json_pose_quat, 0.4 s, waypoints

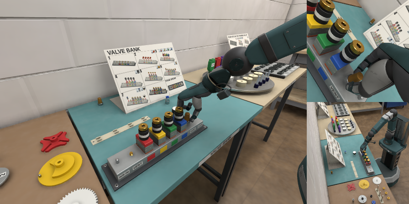R 507 -15 62, 0 0 -100, 100 -6 0, 10, tips 16 30 125, 15 65 125, 7 45 69. Base. Camera 405 422 360, 43 -77 -47, -88 -47 -2
{"arm": {"position": [0.507, -0.015, 0.062], "rotation": [0.001, 0.730, 0.684, -0.001], "gripper": 0.010, "thumb": [0.016, 0.030, 0.125], "index": [0.015, 0.065, 0.125], "middle": [0.007, 0.045, 0.069]}, "base": [0.000, 0.000, 0.000]}

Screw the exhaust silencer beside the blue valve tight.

{"arm": {"rotation": [0.001, 0.730, 0.683, -0.001], "gripper": 0.004, "thumb": [0.000, 0.035, 0.125], "index": [0.030, 0.060, 0.125], "middle": [0.006, 0.045, 0.068]}}
